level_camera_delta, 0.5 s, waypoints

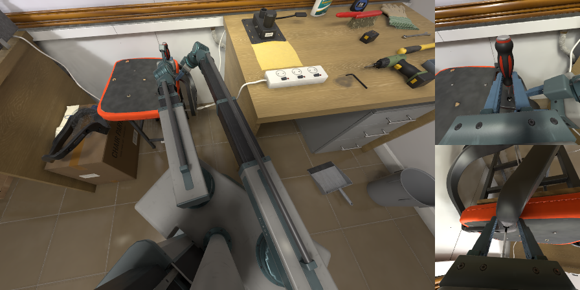R -233 619 786, -63 74 21, -27 4 -96, 47. L -268 519 792, -14 32 94, 99 0 15, 20. Camera 1211, 0 89 45, 100 0 0

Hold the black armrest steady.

R501500502500502500491 L501501501500492500480
